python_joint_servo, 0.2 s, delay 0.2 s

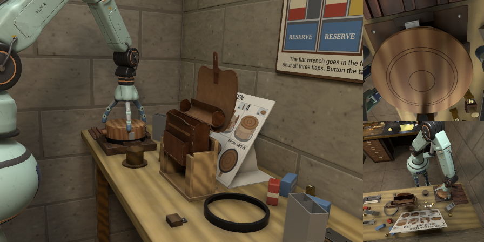R joints -19 30 107 -5 37 74, 435 153 83, -1 -1 -100, 63 -78 0, 142, tips 0 -92 141, 78 44 142, -78 45 142. Torso joints 278. Base. Camera -121 -909 377, 60 77 -23, 79 -61 4
arm.servo_j([-0.330, 0.518, 1.870, -0.088, 0.644, 1.288])
arm.gripper.move(0.142)
arm.move_thumb(0.000, -0.092, 0.141)
arm.move_index(0.078, 0.044, 0.142)
arm.move_middle(-0.078, 0.045, 0.142)
torso.move(0.278)
base.move(0.000, 0.000, 0.000)

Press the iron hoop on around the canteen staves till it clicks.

arm.servo_j([-0.331, 0.498, 1.872, -0.086, 0.662, 1.286])
arm.move_thumb(0.000, -0.092, 0.140)
arm.move_index(0.080, 0.046, 0.140)
arm.move_middle(-0.080, 0.047, 0.141)
